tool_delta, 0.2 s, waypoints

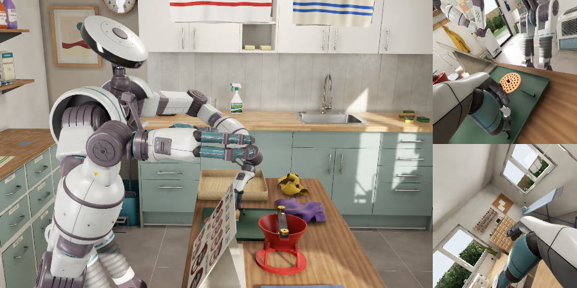R 26 220 880, 87 6 50, 50 -3 -87, 119, tips 21 -14 152, 30 130 154, 6 130 155. L 96 773 1786, -1 100 -1, 48 1 88, 31, tips 22 -32 153, 34 -84 155, 9 -84 154. Base. Camera 1612, 0 26 97, 100 -1 0

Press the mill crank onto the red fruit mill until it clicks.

R500500500t500500500 L500500508499500500499t500500500i500500500m500500500 B500500500
